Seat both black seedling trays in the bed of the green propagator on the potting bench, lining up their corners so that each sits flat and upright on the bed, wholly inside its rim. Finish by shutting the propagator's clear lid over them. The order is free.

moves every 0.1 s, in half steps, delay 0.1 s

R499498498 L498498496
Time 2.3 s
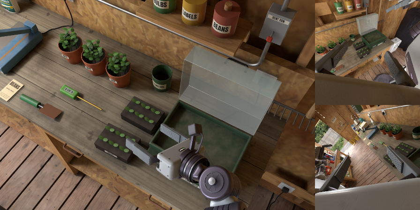C558 R489685341432533565572540556104e551711255 L383681335582538542534525410104e281695286

R498494496 L500494496
R500482496e500484500 L501482497e500484500
R500466496e500468500 L501466497e501468502
R501452497e502454504 L498452496e502456504
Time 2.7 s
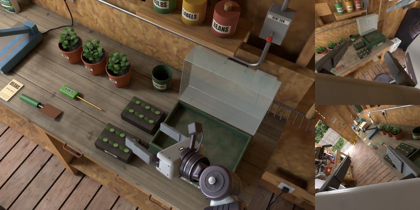C558 R489682341432533565573540556104e551710255 L383678335582538542534525410104e282693286

R499448498e502452504 L498448496e502452504
R498456496e501458502 L499456498e501458502
R498460496e501462502 L501460497e498460501
R501458497e500460500 L500460496e500462500
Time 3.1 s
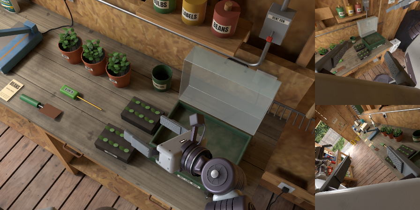C558 R489673341432533565572540556104e551700256 L382669335582538542534525410104e282684287

R501460497e500462500 L500462496e500464500
R500464496e500466500 L498464496e500466500
R498466496e500468500 L499466498e500466500
R499468498e500468500 L499466498e497466499
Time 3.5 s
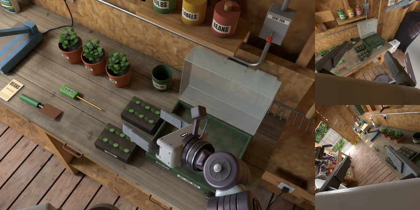C558 R489665341432533565572540556104e551693256 L382661335582538542534525410104e282677287

R499470498e498470496 L501470497e499468498
R498480496e497478495 L500482496e497478495
hold
R500498496 L498498496
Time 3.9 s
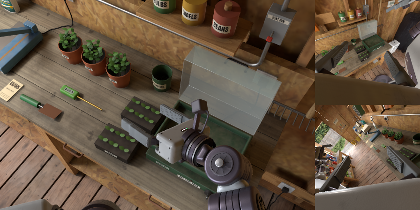C558 R489660341431533565572540556104e551687255 L383656335582538542534525410104e282670286

hold
hold
hold
R498512513489504506500
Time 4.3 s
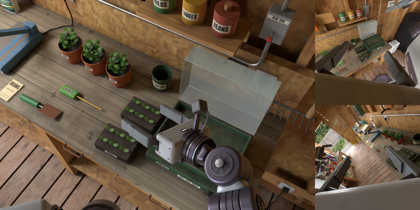C558 R489660341432533565572540556104e551687255 L382656335582538542534525410104e281670286

R495526528480506513500
R493538545471510518500
R491546555465512524500
R489556568456516529500
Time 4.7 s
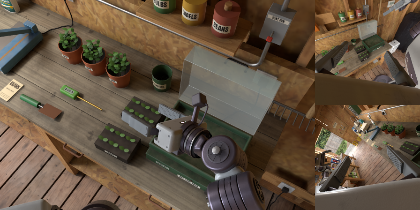C558 R488666348431536563570555545104e552685258 L382656335582538542534525410104e281670286

R488564573451518531500
R485568572449520532500
R481570570448522533500
R480570568448524533500
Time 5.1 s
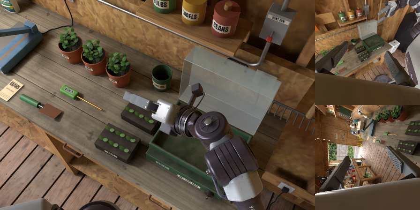C558 R485680363430541558558580514104e555681268 L383656335582538542535525410104e281670286

R478572564447524532500
R476572559448524531500
R474572556448524531500e502492570
R473570551448526531500
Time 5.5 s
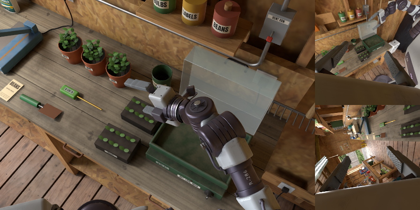C558 R481695377429546553537589473104e556677281 L383656335582538542535525410104e281670286

R473568547448526531500
R470570541448528531500
R470570537447528529500
R468572533447528529500
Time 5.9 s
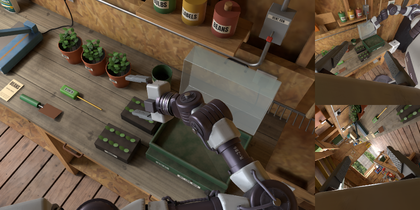C558 R475710387427549549510578438104e556676293 L383656335582538542534525410104e281670286

R466570530449530528500
R465570524451530527500
R465570519448530526500
R465570515448530526500
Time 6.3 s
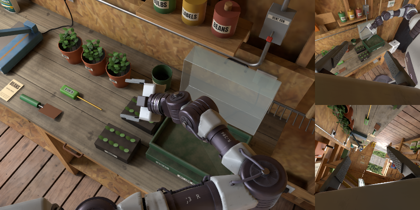C558 R468725393427551545482549415104e553675306 L383656335582538542534525410104e281670286

R465570510449532524500
R464570506449532524500
R463570504448534522500
R463570500448534522500
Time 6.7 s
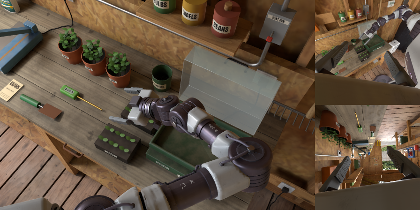C558 R461739396427554541457511410104e549677317 L383656335582538542534525410104e281670286

R463570495450534521500e473516551
R464570492449536519500e471516550
R463566491449536519500e468522550
R465568485449536519500e470524544
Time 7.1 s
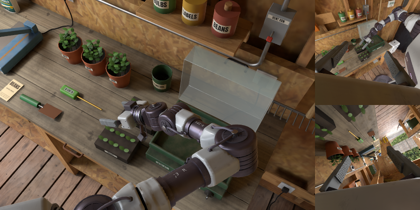C558 R453754396429559539438472427104e544680327 L383656335582538542534525410104e281670286

R466568480451536515500
R469562481455534513500
R472554483461530512500
R479544487469524510500
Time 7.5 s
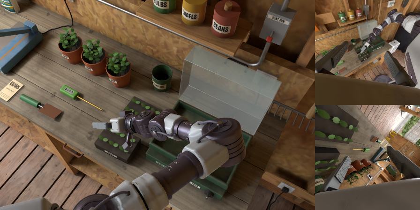C558 R447768393431563535428444458104e538685335 L382656335582538542534525410104e281670286

R482538487476518506500
R488538491482514505500
R491542491487510505500
R495540496
